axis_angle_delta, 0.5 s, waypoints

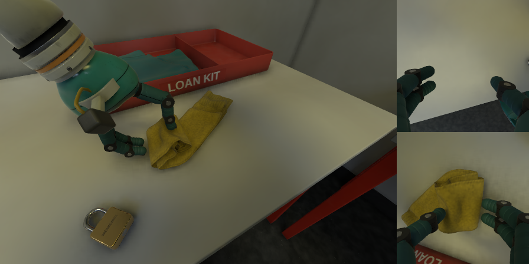R 375 -121 840, -10 -40 -91, 25 88 -41, 50, tips 0 -33 145, 12 34 146, -12 34 147. L 425 219 987, 15 -10 -98, -52 -85 1, 78, tips 0 48 146, 12 -47 147, -12 -47 147. Base. Head -40 45. Camera 170 -52 1046, 54 -46 -71, -64 -77 0

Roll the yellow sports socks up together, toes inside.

right position: 0.1 0.4 -0.8; rotation: 0.93 -0.36 -0.01 3.1; gripper: 3.3; thumb: 0.0 0.8 0.0; index: 0.0 -0.9 0.0; middle: 0.0 -0.9 0.0
left position: 0.0 0.0 0.0; gripper: 7.8; thumb: 0.0 0.0 0.0; index: 0.0 0.0 0.0; middle: 0.0 0.0 0.0
base: 0.0 0.0 0.0
